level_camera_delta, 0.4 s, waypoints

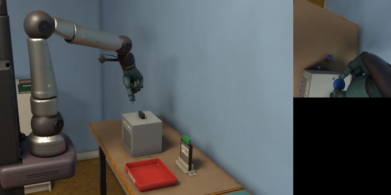R -57 442 1438, 14 92 -36, 18 33 93, 9, tips 15 30 124, 15 65 125, 6 45 63, -10 43 56, -22 42 51. Camera 1493, 0 29 96, 100 -1 0

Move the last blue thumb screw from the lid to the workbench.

R462551565489553464491t500513497i501489496m500500501r500499500l500500500
